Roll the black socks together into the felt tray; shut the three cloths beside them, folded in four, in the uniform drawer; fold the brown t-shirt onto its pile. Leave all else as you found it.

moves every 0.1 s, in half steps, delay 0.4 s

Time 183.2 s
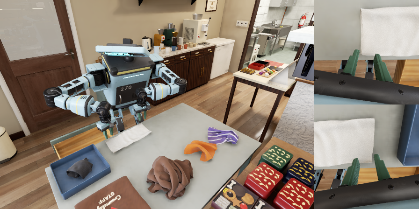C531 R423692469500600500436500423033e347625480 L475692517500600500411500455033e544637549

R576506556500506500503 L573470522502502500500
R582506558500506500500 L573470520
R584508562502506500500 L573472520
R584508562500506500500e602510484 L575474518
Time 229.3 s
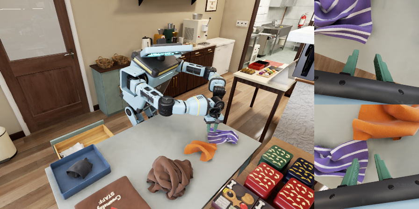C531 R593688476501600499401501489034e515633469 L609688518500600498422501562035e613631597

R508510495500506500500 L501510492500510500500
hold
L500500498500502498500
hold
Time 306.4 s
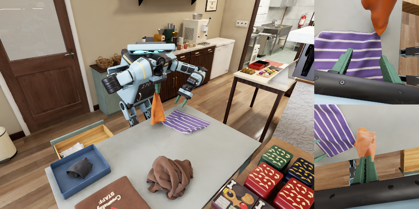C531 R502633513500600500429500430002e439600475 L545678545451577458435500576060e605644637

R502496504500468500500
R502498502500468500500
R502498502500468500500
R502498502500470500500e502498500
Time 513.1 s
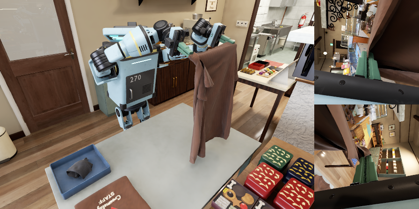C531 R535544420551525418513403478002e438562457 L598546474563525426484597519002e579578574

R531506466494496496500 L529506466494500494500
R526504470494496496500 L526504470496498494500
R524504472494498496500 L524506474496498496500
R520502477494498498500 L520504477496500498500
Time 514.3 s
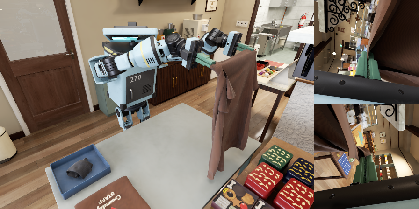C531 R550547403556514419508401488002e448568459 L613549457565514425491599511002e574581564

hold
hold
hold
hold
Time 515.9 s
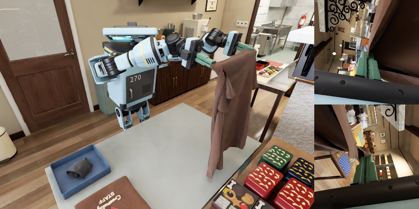C531 R550547403556514419508401488002e448568459 L613549457565514425491599511002e574581564

hold
hold
hold
hold
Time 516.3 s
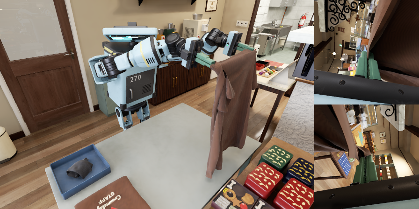C531 R550547403556514419508401488002e448568459 L613549457565514425491599511002e574581564

hold
hold
hold
hold
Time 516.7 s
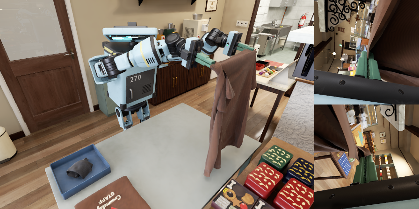C531 R550547403556514419508401488002e448568459 L613549457565514425491599511002e574581564

hold
hold
hold
hold
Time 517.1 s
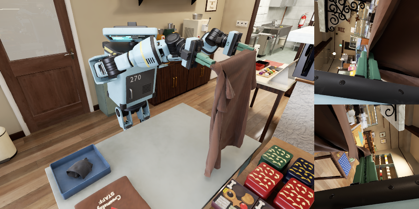C531 R550547403556514419508401488002e448568459 L613549457565514425491599511002e574581564

hold
hold
R500500500 L500502500
R500510502 L500510500500500500500
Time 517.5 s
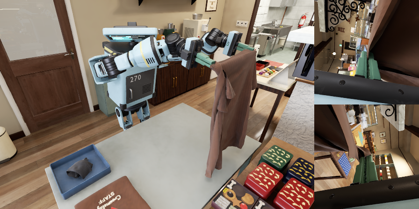C531 R550547403556514419508401488002e448568459 L613549457565514425491599511002e574581564

R500522502500500502500 L498520502
R500532502502498502500 L498530502502500502500e509510511
R500536504 L498534502
R498540506502498502500e487510489 L496536504504500502500
R496540506504498502500 L496540506504500502500
R491538513506498502500 L489538511504500502500
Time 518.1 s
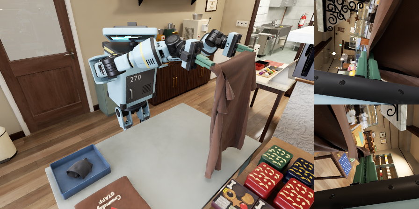C531 R550550403556515419509401488002e448569459 L613551457565514425491599511002e575582565

R484540521506500504500 L483540519506500504500
R474540528506500506500 L476540530506500504500
R467540536508498507500 L469540538508500507500
R465540541508498507500 L465542541508500507500
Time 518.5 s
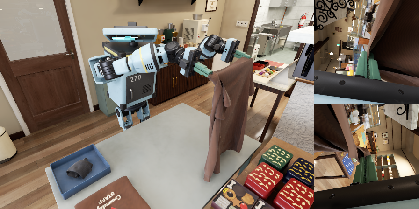C531 R550558404558517420510401486002e445572456 L612559458564517425489599513002e577585567

R465542541508498507500e463504485 L463542541508500507500
R465546541510498507500e465504487 L465546541509500509500
R463548541512498507500 L465550541511500509500
R461548545511498509500 L462548545509500509500
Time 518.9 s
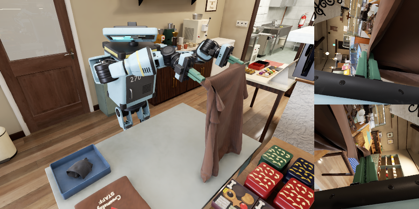C531 R544568411558524422514403481002e437576451 L606569465563524426485597518002e582591575

R461556545511498509500 L460554547511500509500
R463552543509498509500 L463552543511500509500e510510527
R465546539509498509500 L465548539511500509500
R471540534510498507500e478504496 L471540534510500507500
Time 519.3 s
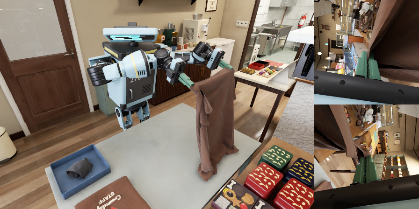C531 R537577420558531424518405475002e431577449 L599578473562531428480595523002e584595580

R478530526508498505500 L478530524506500504500
R489516513 L489516513504498502500
hold
R500500500500500502500
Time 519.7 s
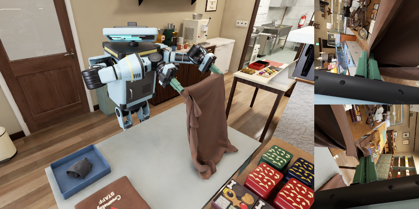C531 R528589429557540428525408469002e424580447 L591589483559540430474592530002e586598586

R500498500
hold
hold
hold
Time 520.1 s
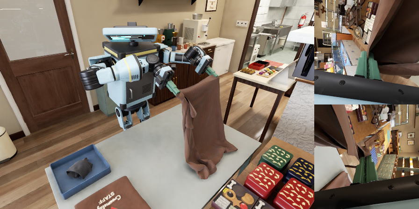C531 R525593433556544430527410466002e422581447 L588594486559544432472590533002e587599587

hold
B496500500
B485500500
B470501499
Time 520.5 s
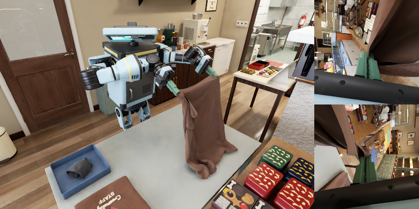C531 R525593433556544430528410466002e422581447 L588594486559543432472590533002e587599587

B456501499
L491492513 B447501499
B445501498
B449502498
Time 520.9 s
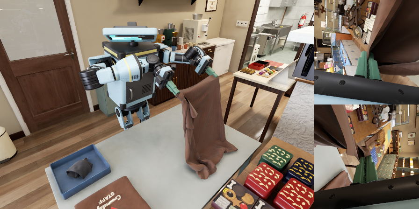C531 R525594434556544430528410466002e421581449 L587594487559544432471590533002e585599589

B458502499
B472501500
B487500500
hold
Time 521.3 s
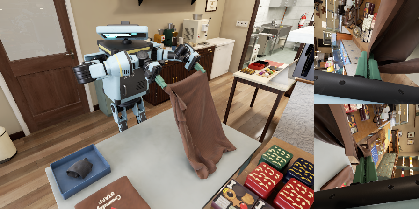C531 R507592454556544429527410466002e403581470 L569593507559543432472590533002e568599610

L507504490502500502500
hold
hold
hold
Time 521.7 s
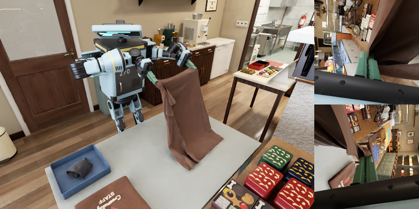C531 R500592463556543429527410466002e398581477 L562593516559543431472590533002e563599616

hold
hold
hold
hold
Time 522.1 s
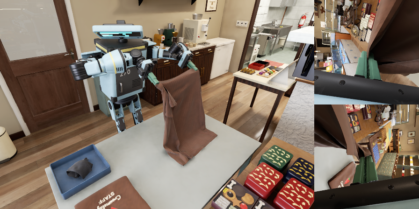C531 R501593461556544429527410466002e398581476 L563593514558544432471590533002e563599616

hold
hold
hold
hold
